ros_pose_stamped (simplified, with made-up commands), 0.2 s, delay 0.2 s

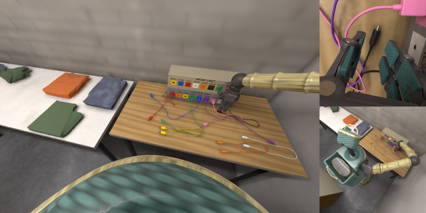R 783 -260 65, -1 -1 -100, 98 -19 -1, 35. Base. Camera 126 22 702, 62 19 -76, 30 -96 0
pose: {position: {x: 0.7830, y: -0.2601, z: 0.0655}, orientation: {x: -0.770, y: -0.638, z: 0.006, w: 0.001}}
gripper: {position: 0.0350}
base: {forward: 0.0000, left: 0.0000, turn_left: 0.000}

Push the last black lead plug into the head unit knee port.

pose: {position: {x: 0.7830, y: -0.2596, z: 0.0580}, orientation: {x: -0.771, y: -0.637, z: 0.004, w: 0.001}}
